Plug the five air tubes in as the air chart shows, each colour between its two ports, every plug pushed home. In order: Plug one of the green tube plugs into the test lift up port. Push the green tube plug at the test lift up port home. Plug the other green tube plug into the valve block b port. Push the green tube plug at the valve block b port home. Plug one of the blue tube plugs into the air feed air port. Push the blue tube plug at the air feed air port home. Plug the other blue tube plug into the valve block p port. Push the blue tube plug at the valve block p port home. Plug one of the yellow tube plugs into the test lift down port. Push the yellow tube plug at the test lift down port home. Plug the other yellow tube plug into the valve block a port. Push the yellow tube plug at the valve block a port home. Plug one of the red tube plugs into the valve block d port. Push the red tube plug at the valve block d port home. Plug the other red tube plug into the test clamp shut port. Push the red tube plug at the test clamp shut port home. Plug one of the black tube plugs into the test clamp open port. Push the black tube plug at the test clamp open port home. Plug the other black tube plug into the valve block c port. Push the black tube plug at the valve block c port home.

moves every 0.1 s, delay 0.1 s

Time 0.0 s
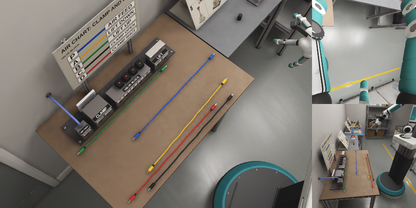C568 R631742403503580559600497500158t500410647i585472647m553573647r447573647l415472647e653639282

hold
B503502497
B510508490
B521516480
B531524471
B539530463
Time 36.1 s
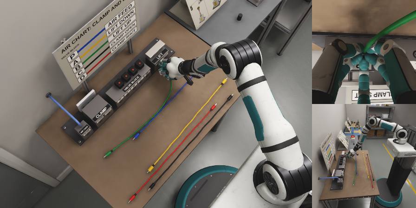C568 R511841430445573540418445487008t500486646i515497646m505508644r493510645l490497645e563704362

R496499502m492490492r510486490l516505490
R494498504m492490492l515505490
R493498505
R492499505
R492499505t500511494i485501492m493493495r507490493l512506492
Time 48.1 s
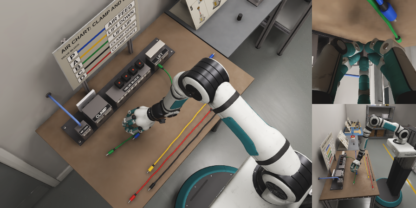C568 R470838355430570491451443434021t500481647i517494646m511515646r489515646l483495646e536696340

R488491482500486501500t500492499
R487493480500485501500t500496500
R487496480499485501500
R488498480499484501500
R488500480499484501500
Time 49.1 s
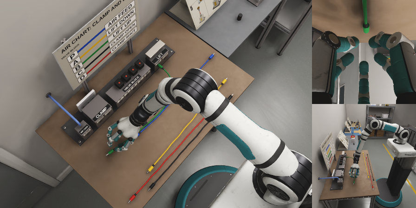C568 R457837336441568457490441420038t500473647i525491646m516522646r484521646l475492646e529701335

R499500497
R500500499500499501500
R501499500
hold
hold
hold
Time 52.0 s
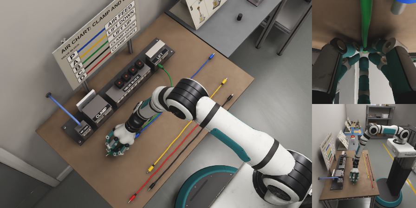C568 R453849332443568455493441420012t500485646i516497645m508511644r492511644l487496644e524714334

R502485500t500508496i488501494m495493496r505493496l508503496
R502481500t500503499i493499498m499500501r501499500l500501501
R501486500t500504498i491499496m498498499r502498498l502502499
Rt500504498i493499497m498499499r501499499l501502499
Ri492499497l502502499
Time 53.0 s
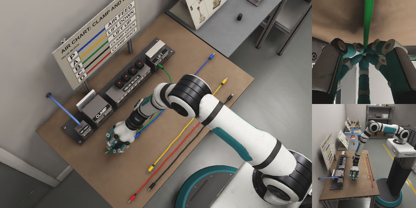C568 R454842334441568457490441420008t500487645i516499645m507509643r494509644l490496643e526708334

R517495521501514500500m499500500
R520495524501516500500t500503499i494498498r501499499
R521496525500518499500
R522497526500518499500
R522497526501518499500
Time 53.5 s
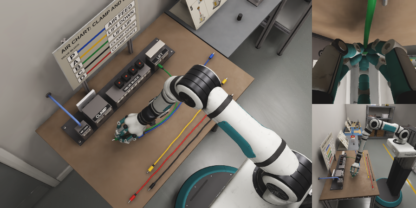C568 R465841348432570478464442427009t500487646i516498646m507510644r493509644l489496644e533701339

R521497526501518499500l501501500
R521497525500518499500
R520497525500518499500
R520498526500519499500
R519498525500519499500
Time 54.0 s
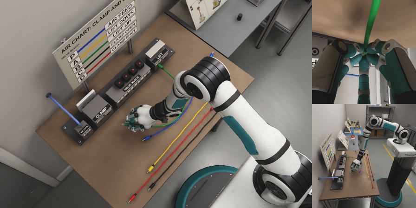C568 R474840361430571500442443442009t500487646i516498646m507510644r493509644l489496644e537697342

R518498526501518499500t500504498i493499497m499498499r502498499l502501499
R518498526501518499500t500503499i494498498m499499500r501499500l501500500
R517499526500519499500t500503498r501498499l501501499
R516499526500519499500l501501500
R514499526500518499500t500504498i493499497m499498499r502498499
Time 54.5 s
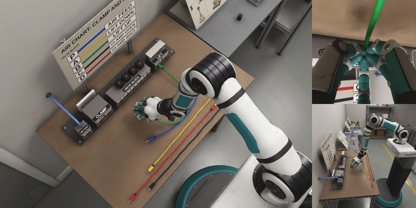C568 R484839377435572524425444465009t500487646i516498646m507509644r493509645l489496644e540695344

R512499526500518499500t500505498i492499497m498497498r502497498l503501499
R509499525500517499500t500504498i493499497m499498499r502498499l502501499
R505499522500515499500t500504498i492499497m498498498r502497498l503501498
R501500519500512500500t500505498i491499496m497497498r503496498l504502498
R498500514500509500500t500506497i490500495m497496497r504495497l505502497
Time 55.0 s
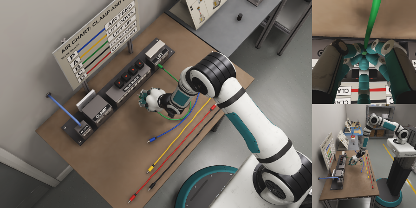C568 R488839391446573542417445490008t500487646i515499646m507509644r494509644l490496644e540695344

R496499510500506500500t500504498i494498497m499499499r501498499l501501499
R497499505i494498498m499499500l500501500
Rt500503499
hold
hold
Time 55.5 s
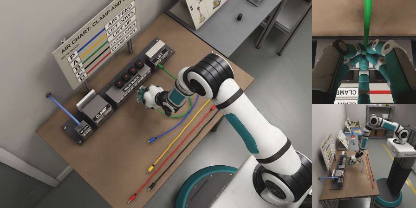C568 R487840394449573545417445496008t500487646i516499646m507509645r493509645l489496645e539696344

R498499503
R495499505
R495500505
R497500504
R498499503
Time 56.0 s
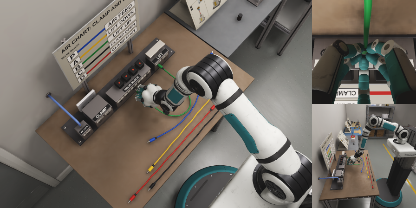C568 R485840396449573545417445496008t500487647i516499647m507509645r493509645l489496645e539697344

R498499502
R498499501
R499499502
R499499503
R499499503
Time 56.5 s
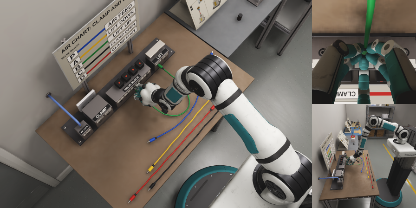C568 R484840398449573545417445496008t500487647i516498647m507509645r493509645l489496645e539698344

R498498503t500504498i492499497m498498499r502497499l503501499
R498498503t500505497i491500496m497497498r503496498l504502498
R498498503t500506497
hold
Ri491500496
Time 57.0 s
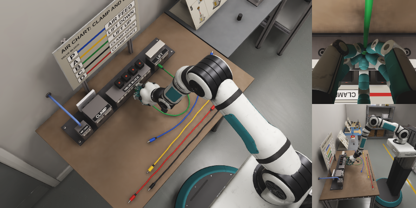C568 R483840398449574545417445496007t500487646i515498647m506508645r494508645l490496645e539698344

hold
hold
R499498502
R497498503
R497498503
R497498503
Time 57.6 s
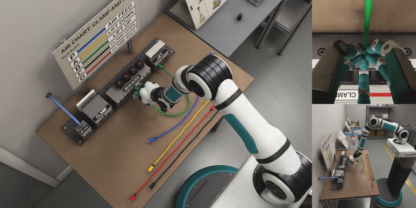C568 R483840399450574545416445496007t500487646i515498647m506508645r494508645l490496645e538698344

R498498503t500502498i495498497m500500499r501500499l500501499
R499497502t500495500i501496499m504506501r496505501l493498501
R500497501t500491500i505495500m506509502r494509501l489497502
R501499500t500491500i506496500m506509502r494509501
R502501498t500493500i505497500r496506501
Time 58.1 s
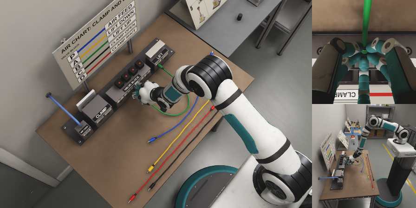C568 R482840399449573545417445496020t500481646i518495646m510514646r490514646l483494646e538698344

R502502497t500500501i501499501m500501501r499501501l499500501
R502502498t500503500i498500500
R502502499
Ri498501500
hold
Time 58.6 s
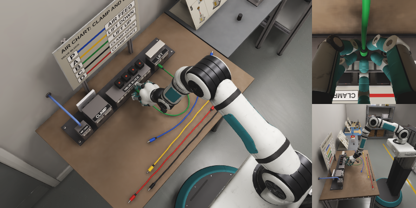C568 R482841398449573545417445496025t500480647i520493646m512517647r488517647l480494647e538699344

Rt500501500m499498500r501499500l502501500
Rt500505500i496501500m497495500r503496500l506502500
Ri495502500
Rt500505500i495502500m497495499r503496500l506502499
Rt500502499i496501498m498496498r502497498l504501498
Rt500507496i489503494m494491494r506492495l510503494
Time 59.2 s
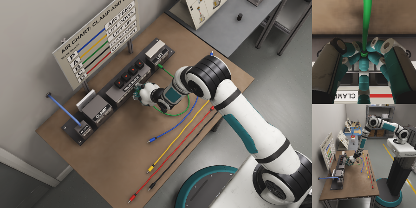C568 R483841398449573545417445496015t500484647i516496648m508512647r491513647l486496647e538699344

Rt500510494i485504491m492489492r508489492l513504492
R500498501
R499498502
R497498503t500510495i484504491m492490493r508489493l511504494
R495498505t500512494i482504490m491488492r508488492l512505493
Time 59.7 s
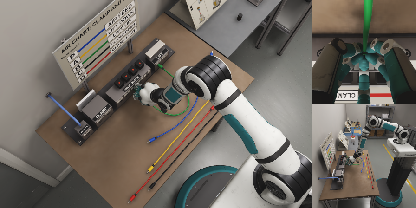C568 R482841398449573545417445496008t500486646i515496646m507508644r493510644l492497644e538699344

R494498506i482504489m490488491r509488491l513505492
R493498507
R493498507
R494499507
hold
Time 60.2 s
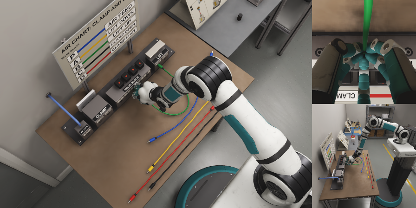C568 R481840400450574545416445496006t500485646i515497646m507506644r495507643l493495644e538699344

R496500504
hold
hold
R498500503
R500500501
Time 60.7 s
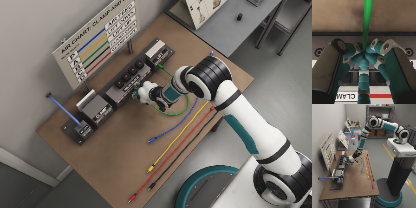C568 R481841400450574545417445496006t500485646i515497646m507506644r495507643l493495644e538700344

R501500499
R502500498t500513493r507491493l511507492
Rt500510495i486503493m493494495r505494496l507506495
R502499499t500503498i494500497m498501499r500501500l498502499
R502499499t500496500i503497501m504508502r495507503l490499503
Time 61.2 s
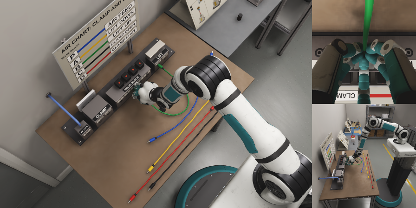C568 R481841399449573546417445496006t500486647i515498646m507507644r495507644l493495644e538699344

Rt500495500i504496501m504509502r494508503l488499503
Rt500495500i504495500m505509502l491499503
Rm502505501
Rt500499500i501499500m501501500r499501500
Rt500499500i502500500m501501500r499502500l498499500
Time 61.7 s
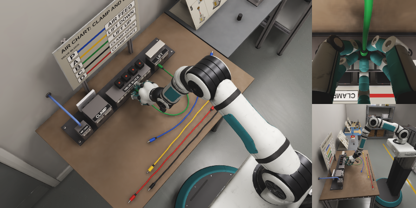C568 R482841399449573545417445496024t500480647i519493646m512516646r489515647l482494647e538699344

R502498499t500497500i503500500m502502500r498503500l496499500
R504496497t500499500i501500500m501501500r498502500l498499500
R505494496t500496500i504499500m503504500r497504500l495498500
R506490496t500495500i505498500m503505500r496505500l495498500
R508483494m503504500r497504500
R510475492
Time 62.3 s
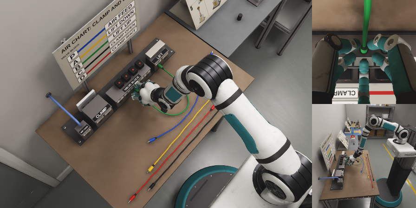C568 R483838398449573545417445496032t500476646i523493646m514519646r486519646l477492647e539696344

R512464490
R513459489
R509472493
hold
hold
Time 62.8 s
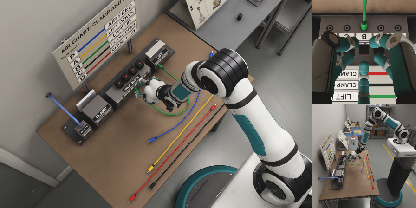C568 R489822393449573546417445496038t500473646i526492646m516522646r484522647l475492647e544681338

R500500500
hold
R503498495500497500500
R505499491500493499500
R507500488500490499500
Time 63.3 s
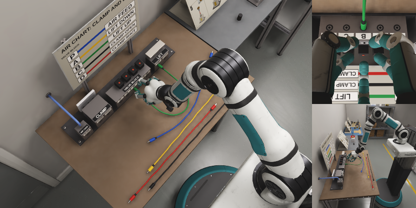C568 R489822392448573544417445493038t500473646i526492646m516522646r484522647l475492647e545680338

R508500485499487500500
R508501482499484500500
R508501480500483500500
R509502479500483500500
R509502478500482500500
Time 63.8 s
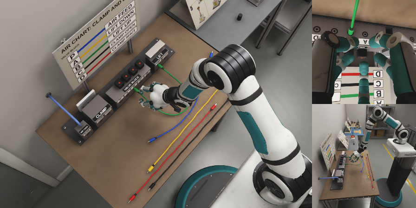C568 R492823383440574530420446474038t500473646i526492646m516522646r484522647l475492647e549679340

R509503479500482501500
R508503478499482501500
R509504478499482501500
R508505478500482501500
R508506479500483502500
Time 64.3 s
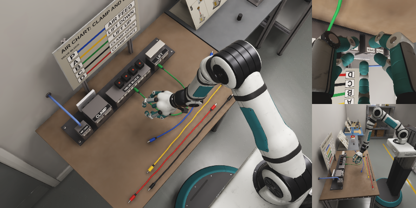C568 R496825369433574506436445447038t500473646i526492646m516522646r484522647l475492647e553680345

R508506479500483502500
R508507479499482502500
R508508478499482501500
R508510478499483501500
R508512478500483502500
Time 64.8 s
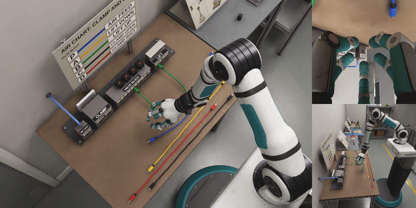C568 R500829357432572483458444429038t500473646i526492646m516522646r484522647l475492647e554686349

R507513481500485502500
R506513484499488501500
R505512488499491501500
R504510491500494501500
R503505496500497500500
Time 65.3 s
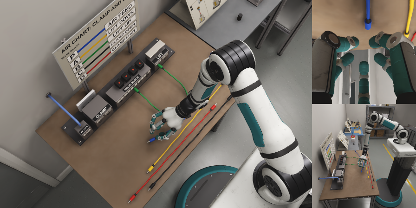C568 R503836348436570468476442422038t500473646i526492646m516522646r484522647l475492647e553692352

hold
hold
hold
R498505498
R496512497
R495517497
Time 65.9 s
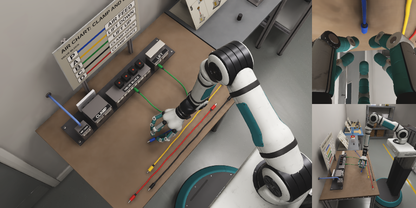C568 R503839347437570466478442422038t500473646i526492646m516522646r484522647l475492647e551696353

R496517497
R498514497
R499509499t500502500i499501500m499499500r501499500l502501500
R500505499t500501499r501498499l502501499
R500503499t500505498i493502497m495494497r505493497l508503497
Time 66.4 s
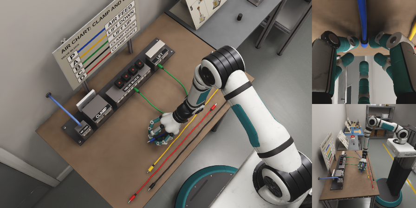C568 R501846346437570466478442422038t500473646i526492646m516522646r484522647l475492647e549702354

R498503498t500502500i498500500m499498500r501498500l503501500
R497502498t500503501i496501501m498497501r502498501l503501501
R499502498r501499502l502501502
R500502499t500503501i497501501m498497501r502497501l504501501
R501503499t500504501i495501500m497496500r503496500l505502500
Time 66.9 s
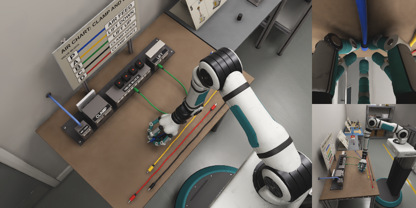C568 R500848345437570466478442422028t500478646i521493646m513518647r487518647l480493647e548704354

Rt500504500i495501500m496495499r503495499l505502499
R501501499500499500500i498500500
Rt500503498i493501497m495494496r505494496l508502496
R500497499t500510495i485503491m491487491r509487491l516505491
R500492499t500512494i482504489m490486490r510486490l517505489
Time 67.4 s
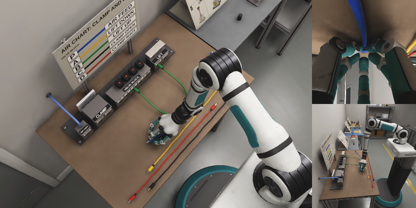C568 R500849345437570466478442421015t500484646i516496646m509512646r491512646l486496646e548705354

R501485500t500506497i490501495m496495497r504494497l507503496
R501482500t500503499i492499497m498499499r502498499l502502499
R501487500t500504498i490500496m497497498r503496498l504503498
Rt500504498i491499496m498498499r502497498l503502498
Ri491500496l504503498
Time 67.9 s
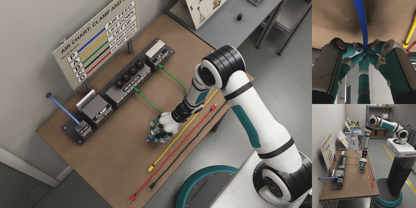C568 R500843345437570466478442421007t500486645i515498646m506508643r494508644l492496644e549699352

hold
R500499499500501501500t500504498i492499496r502497498l503502498
R495497498500504500500t500503499i493499497m498498499r502498499l502502499
R488495496500507500500m499499499
R481495495501510500500i494499497r501498499
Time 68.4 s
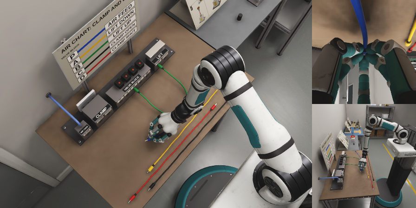C568 R497842345435570469474442423008t500486646i515498646m506508644r493509644l492496644e547698350

R477496493501513499500m499499500
R473496492500516499500i494499498l502501499
R472495491500518499500l502502499
R471496491500518499500
R471497491500518499500t500504498i492500496m498497498r503496498l504502498
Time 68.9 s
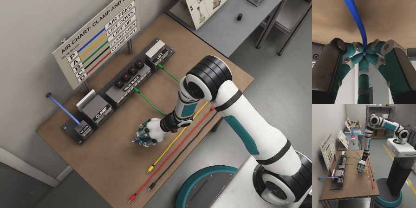C568 R481840341431571489451443434009t500485646i515498646m506508645r493509644l491496645e535695339

R472497491501518499500
R472497492501518499500
R471497493500518500500
R470497494500518500500
R471497494500518499500
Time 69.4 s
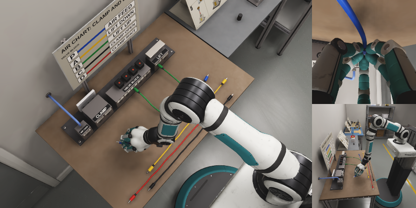C568 R466840338432572510433444451008t500486646i515498646m506508644r494509645l492496645e525694325

R471498495500518499500
R471498496500519499500
R471498497500519499500
R471498498500518499500
R472499500500517499500
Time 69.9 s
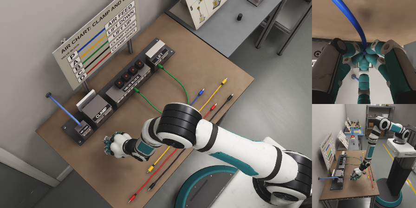C568 R450839336441574532419445477008t500485646i515498646m506508644r494509645l492496645e517695308

R475499503500515500500
R479499505500512500500
R485499506500508500500t500505497i491500496m497497497r503496497l504503497
R490499505500505500500t500504498i493499497m498498499r502497498l502502498
R496499504500503500500t500503499i494499498m499500500r501498499l501502499
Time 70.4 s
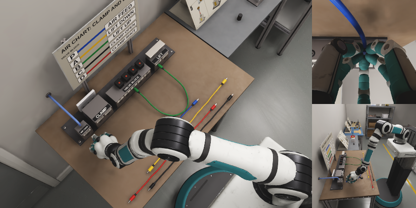C568 R437840339450574544416446496008t500486646i515498646m506508644r494509644l492496644e512701301

hold
hold
Rm499499499
hold
R498499503
R495498505
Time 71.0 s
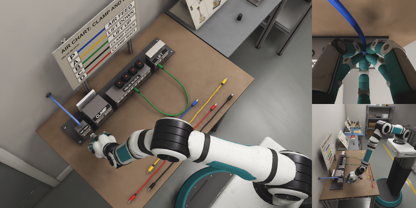C568 R437839339450574545416446497009t500485646i515498646m506508644r493509645l491496645e512702301

R496498505
R498499504
R498499503
R499499503
R499499502
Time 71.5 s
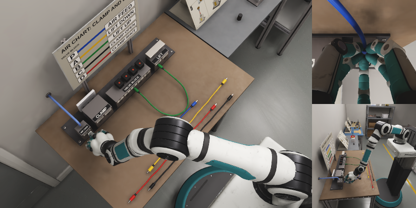C568 R434839342450574545416446497009t500485646i515498646m506508644r493509645l491496645e512703302

R499499502
R499499502
R498498503
R498498503
R498499503t500504497i492500496m498498498r503497498l504502498
